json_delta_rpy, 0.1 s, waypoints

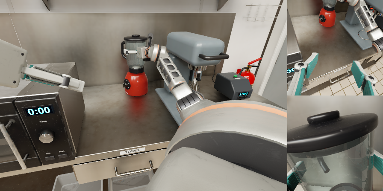R 680 -910 1198, 87 -47 -11, -48 -88 0, 131. L 433 -259 1268, 16 -80 -57, -98 -19 -1, 78. Camera 95 -78 1411, 47 -75 -47, -85 -53 0

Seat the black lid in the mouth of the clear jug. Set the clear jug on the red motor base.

{"right": {"position": {"x": -1.1, "y": 1.6, "z": -5.8}, "rotation": {"roll": -0.1, "pitch": -0.1, "yaw": -0.1}, "grip": 0.73}, "left": {"position": {"x": -0.2, "y": 0.0, "z": 0.6}, "rotation": {"roll": 0.0, "pitch": 0.0, "yaw": 0.5}}}
